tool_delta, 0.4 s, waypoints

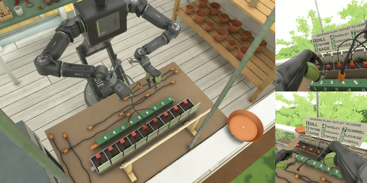R 3 1120 702, 47 82 33, 60 -2 -80, 0, tips 8 48 123, 19 42 122, 6 46 63, -10 43 56, -22 42 51. L 126 1207 787, 8 77 -64, -73 48 48, 14, tips 15 -26 125, 16 -68 126, 6 -44 74, -10 -41 66, -21 -39 60. Base. Camera 2206, 2 85 53, 100 -3 0

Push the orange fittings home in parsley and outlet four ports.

R499500499t512539477i508468476m500500499r500500500l500500500 L537551465473477488501t500500499i500500500m500500500r500500500l500500499 B500500500
